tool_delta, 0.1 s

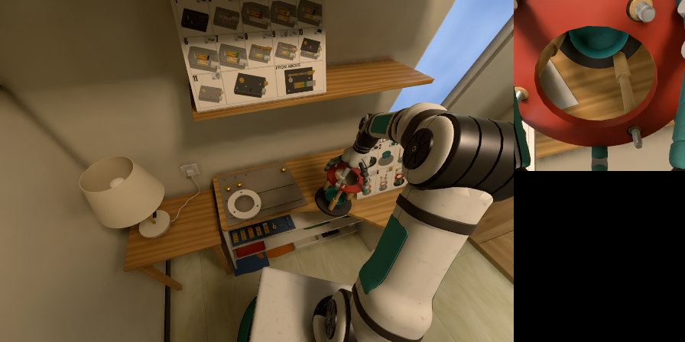R 385 613 512, 0 100 0, -50 0 86, 154, tips 0 -93 145, 86 -27 146, 47 67 147, -47 65 147, -83 -26 147. Camera 817, 0 75 66, 100 0 0

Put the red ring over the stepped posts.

R500500516500500500485t499516505i477506506m483479504r516481503l522507505
